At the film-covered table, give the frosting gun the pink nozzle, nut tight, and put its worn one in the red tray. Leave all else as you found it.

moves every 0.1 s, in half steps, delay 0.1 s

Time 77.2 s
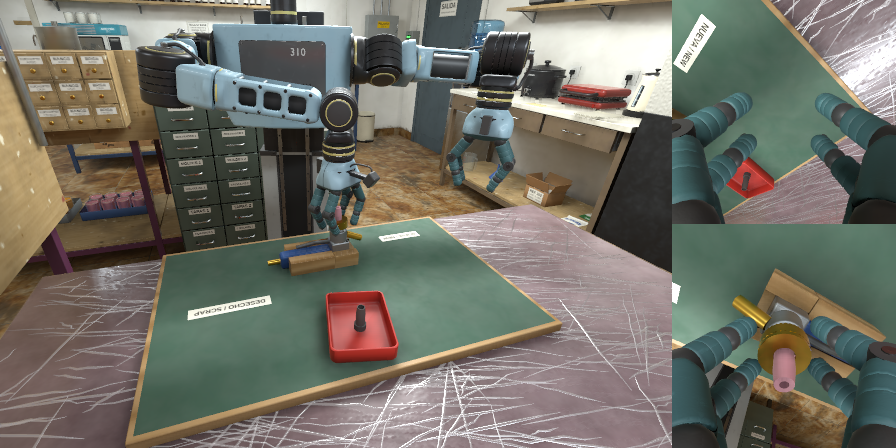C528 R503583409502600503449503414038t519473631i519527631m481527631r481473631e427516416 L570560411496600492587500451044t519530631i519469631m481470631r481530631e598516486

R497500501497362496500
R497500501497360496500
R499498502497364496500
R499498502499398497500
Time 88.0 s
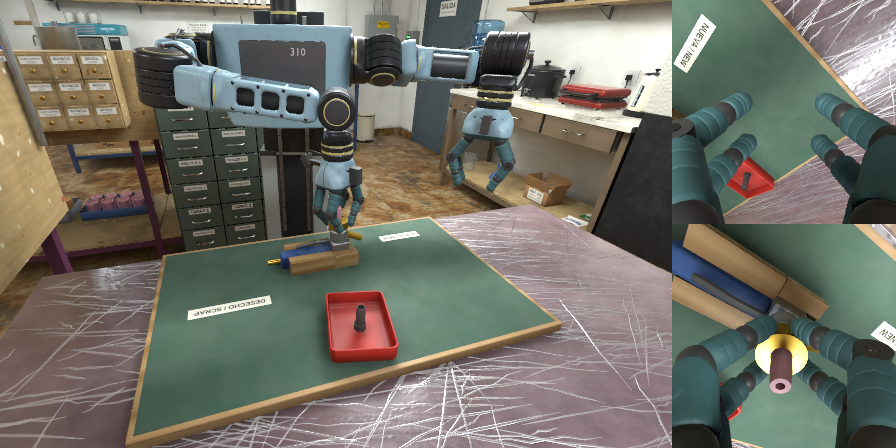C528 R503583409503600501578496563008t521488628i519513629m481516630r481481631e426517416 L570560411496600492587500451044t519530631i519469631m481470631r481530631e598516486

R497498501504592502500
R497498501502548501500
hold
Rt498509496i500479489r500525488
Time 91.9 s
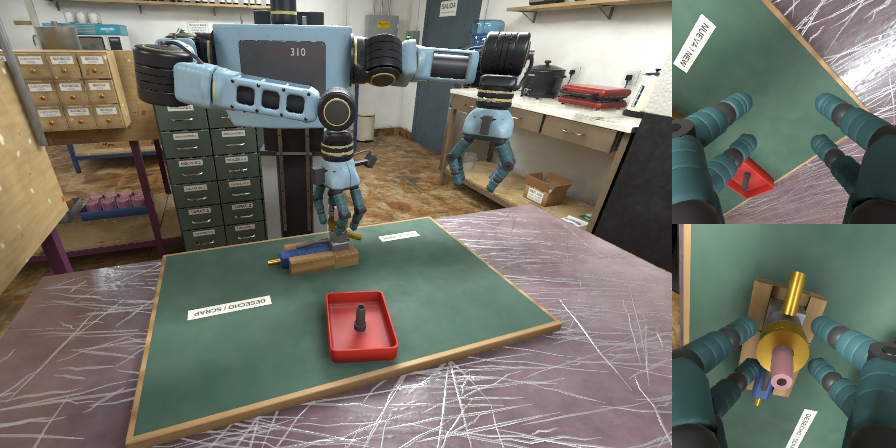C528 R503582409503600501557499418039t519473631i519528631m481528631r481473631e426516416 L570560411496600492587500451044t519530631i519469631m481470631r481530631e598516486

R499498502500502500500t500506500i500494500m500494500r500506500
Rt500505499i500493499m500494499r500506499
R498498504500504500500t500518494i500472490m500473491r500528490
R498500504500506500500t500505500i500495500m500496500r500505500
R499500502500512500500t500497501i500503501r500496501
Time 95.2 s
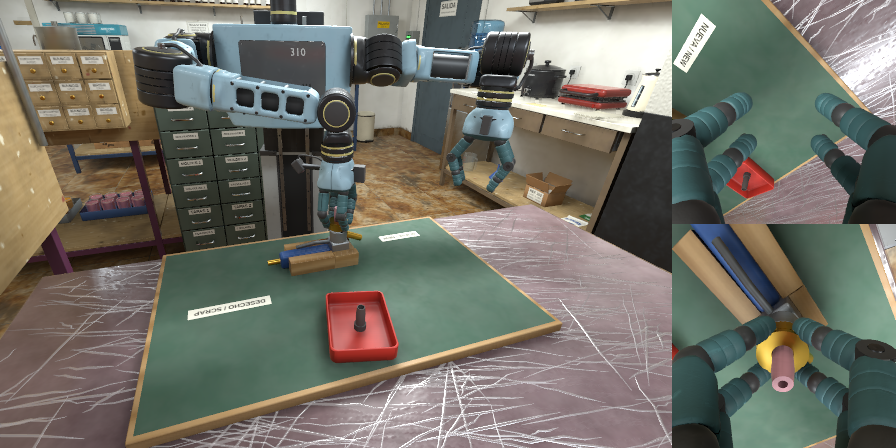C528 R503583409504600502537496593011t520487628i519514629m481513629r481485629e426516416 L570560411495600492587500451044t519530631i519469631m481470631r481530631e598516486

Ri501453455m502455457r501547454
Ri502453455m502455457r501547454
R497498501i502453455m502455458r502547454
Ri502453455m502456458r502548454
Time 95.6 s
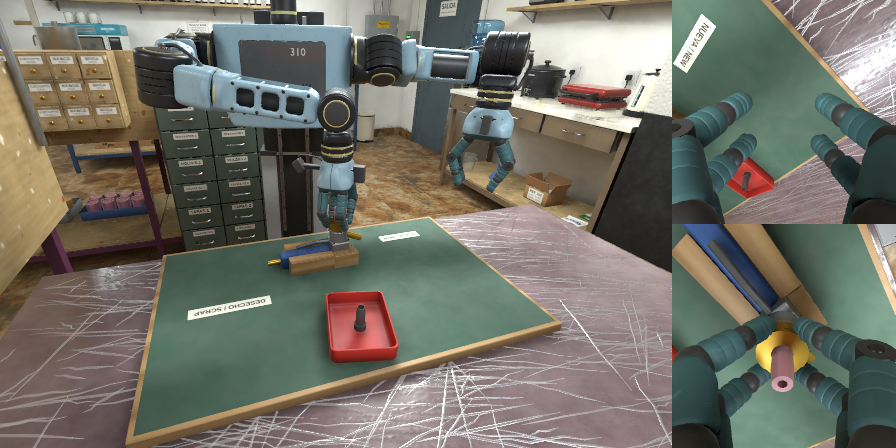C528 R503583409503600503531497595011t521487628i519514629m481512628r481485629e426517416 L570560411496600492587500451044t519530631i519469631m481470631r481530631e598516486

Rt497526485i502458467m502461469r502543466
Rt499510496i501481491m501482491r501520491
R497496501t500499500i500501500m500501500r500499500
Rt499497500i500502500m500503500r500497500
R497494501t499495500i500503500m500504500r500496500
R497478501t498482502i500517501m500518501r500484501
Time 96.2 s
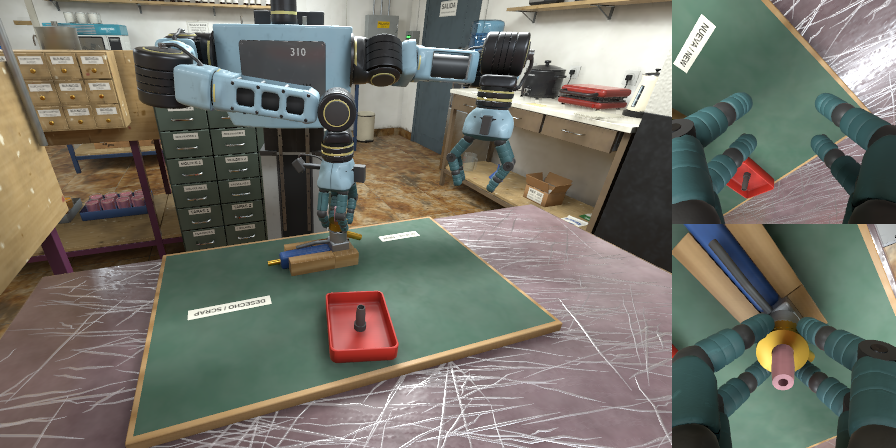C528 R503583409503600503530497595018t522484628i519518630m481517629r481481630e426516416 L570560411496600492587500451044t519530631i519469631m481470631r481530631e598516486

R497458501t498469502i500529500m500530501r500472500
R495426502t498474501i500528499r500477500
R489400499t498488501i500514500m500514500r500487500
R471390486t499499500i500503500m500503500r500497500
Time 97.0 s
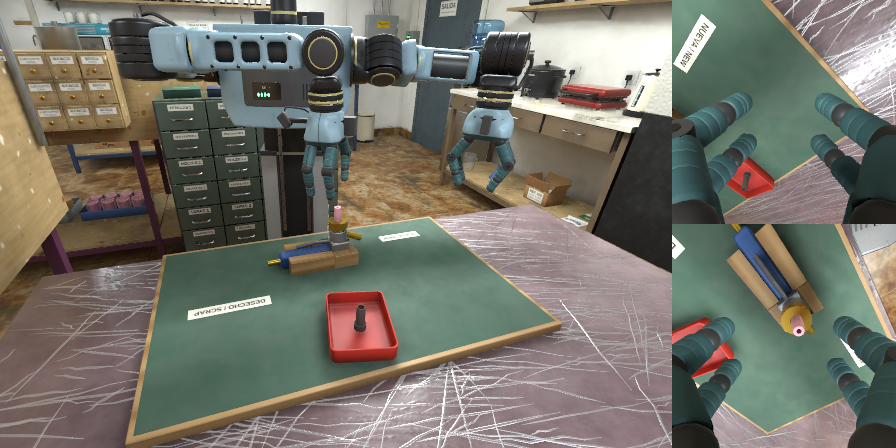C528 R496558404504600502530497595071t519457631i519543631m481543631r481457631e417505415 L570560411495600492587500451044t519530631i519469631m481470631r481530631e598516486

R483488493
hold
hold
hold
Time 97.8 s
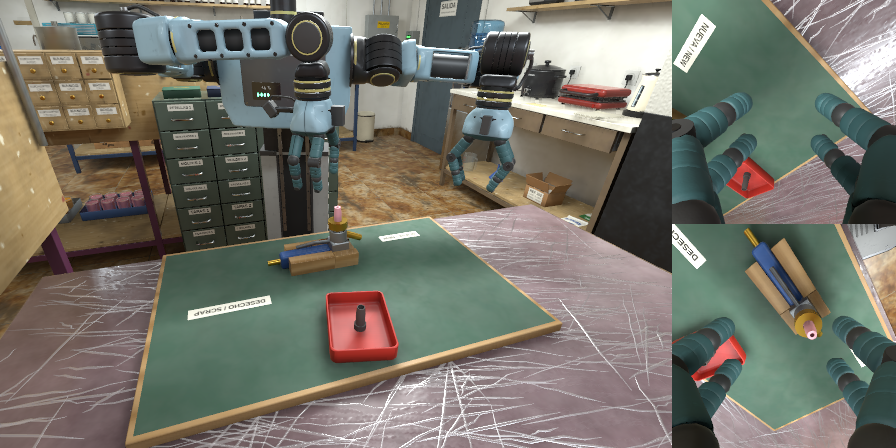C528 R493555402503600502530497595070t519457631i519543631m481543631r481457631e416504415 L570560411496600492587500451044t519530631i519469631m481470631r481530631e598516486

hold
hold
hold
hold
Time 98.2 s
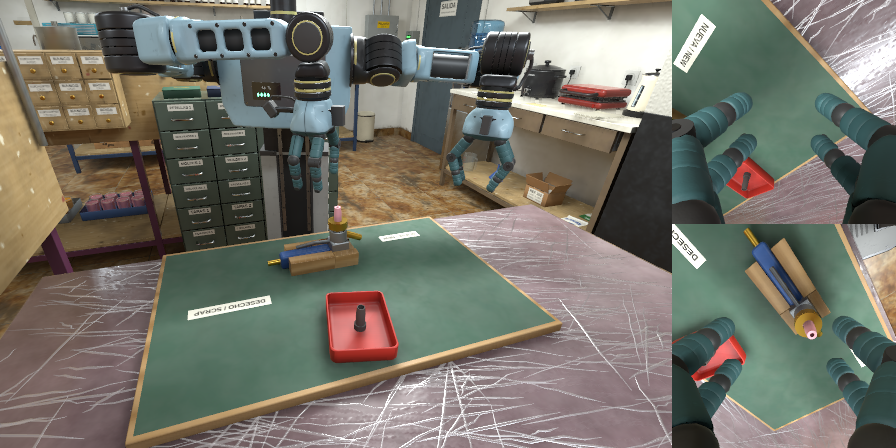C528 R493555402503600502530497595070t519457631i519543631m481543631r481457631e416504415 L570560411496600492587500451044t519530631i519469631m481470631r481530631e598516486

done
